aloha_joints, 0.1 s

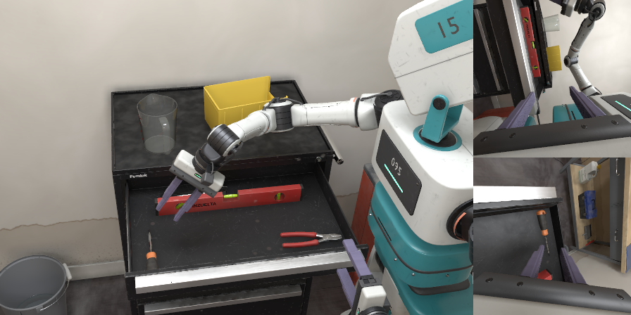R joints 70 32 -61 90 -135 89 -23, 641 -192 153, 52 -6 -85, 79 -33 51, 42. L joints 73 68 -127 128 -158 -35 -71, 239 32 142, 0 -100 -1, 0 -1 100, 90. Torso joints 401. Camera 692 871 1123, -16 -78 -60, -98 18 3
[1.270, 1.187, -2.222, 2.242, -2.757, -0.617, -1.235, 0.70, 1.216, 0.551, -1.056, 1.568, -2.348, 1.556, -0.401, 0.33, 0.401]

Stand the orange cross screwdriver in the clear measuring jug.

[1.270, 1.187, -2.223, 2.241, -2.758, -0.619, -1.233, 0.70, 1.284, 0.379, -1.101, 1.278, -2.241, 1.536, -0.644, 0.33, 0.401]
